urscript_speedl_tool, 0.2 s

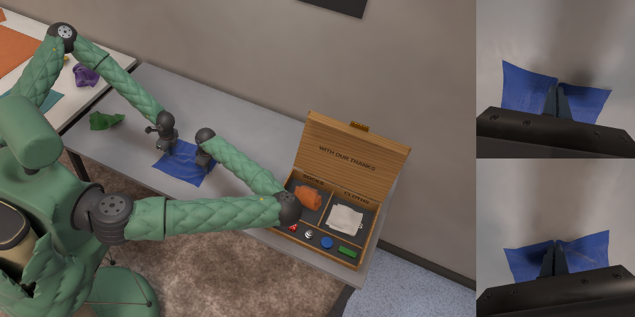R -86 1444 1106, 0 100 0, -46 0 -89, 2. L -264 1444 1194, 0 100 0, 45 0 89, 2. Base. Camera 2258, 3 78 63, 100 -4 0

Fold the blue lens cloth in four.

speedl(in_tool([0.006, -0.004, -0.054, 0.00, 0.00, 0.00]), a=5) # right
rq_move(255) # right
speedl(in_tool([0.009, 0.003, -0.053, 0.00, 0.00, 0.00]), a=5) # left
rq_move(255) # left
set_base([0.000, 0.000, 0.00])
